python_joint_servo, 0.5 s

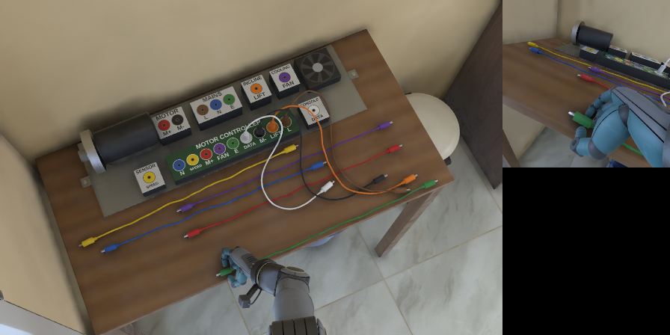R joints 7 26 -12 134 110 40 -106, 440 10 -2, 2 50 -87, 100 -4 0, 10, tips 14 23 90, 14 56 91, 6 37 62. Torso joints 492. Base. Camera 153 65 1424, 32 -14 -94, -41 -91 -1
arm.servo_j([0.115, 0.458, -0.207, 2.334, 1.928, 0.694, -1.854])
arm.gripper.move(0.010)
arm.move_thumb(0.014, 0.023, 0.090)
arm.move_index(0.014, 0.056, 0.091)
arm.move_middle(0.006, 0.037, 0.062)
torso.move(0.492)
base.move(0.000, 0.000, 0.000)

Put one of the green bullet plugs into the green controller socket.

arm.gripper.move(0.004)
arm.move_thumb(0.014, 0.027, 0.090)
arm.move_index(0.014, 0.052, 0.091)
arm.move_middle(0.005, 0.037, 0.062)
